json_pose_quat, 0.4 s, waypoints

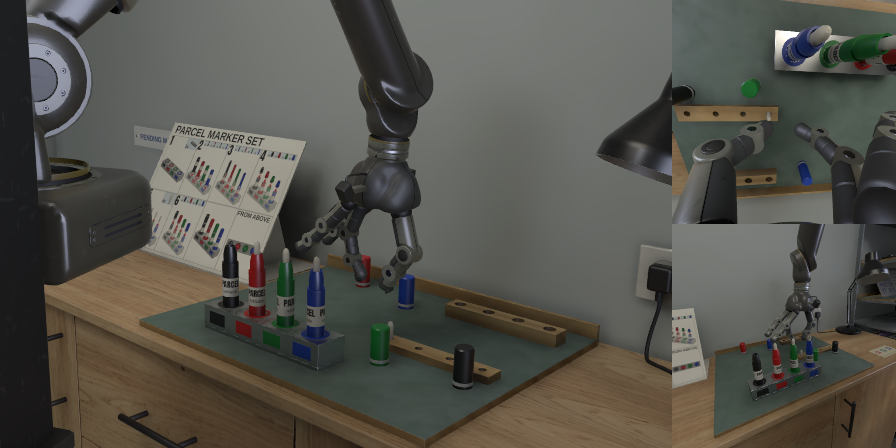R 491 -264 129, 4 9 -99, 42 90 10, 28, tips 0 -27 176, 30 123 159, 0 25 178, -30 125 157. Base. Camera -653 -564 480, 93 29 -23, 31 -95 2
{"arm": {"position": [0.491, -0.264, 0.129], "rotation": [0.009, 0.215, 0.975, 0.050], "gripper": 0.028, "thumb": [0.000, -0.027, 0.176], "index": [0.030, 0.123, 0.159], "middle": [0.000, 0.025, 0.178], "ring": [-0.030, 0.125, 0.157]}, "base": [0.000, 0.000, 0.000]}

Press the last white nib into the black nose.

{"arm": {"position": [0.496, -0.290, 0.081], "rotation": [0.010, 0.219, 0.975, 0.045], "index": [0.030, 0.126, 0.156], "ring": [-0.030, 0.124, 0.157]}}
